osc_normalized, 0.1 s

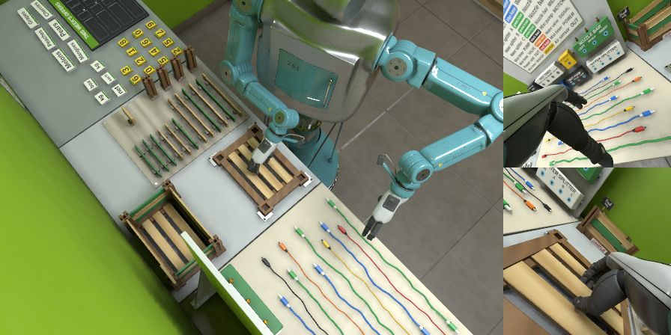R 361 -23 23, 12 -2 -99, 94 -31 12, 26, tips 16 25 125, 24 66 126, 6 65 125. L 408 389 219, 0 0 -100, -100 0 0, 96, tips 15 12 123, 21 -106 124, 4 -106 125. Base. Camera 901 242 1476, -33 -18 -92, -49 87 0

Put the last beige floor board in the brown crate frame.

[0.000, 0.000, 0.000, 0.000, 0.000, 0.000, 0.43, 0.000, 0.000, 0.000, 0.000, 0.009, 0.000, -0.001, 0.011, 0.000, 0.000, 0.000, 0.000, 0.000, 0.000, 0.000, -1.00, 0.000, 0.000, 0.000, 0.000, 0.000, 0.000, 0.000, 0.000, 0.000, 0.000, 0.000, 0.000]
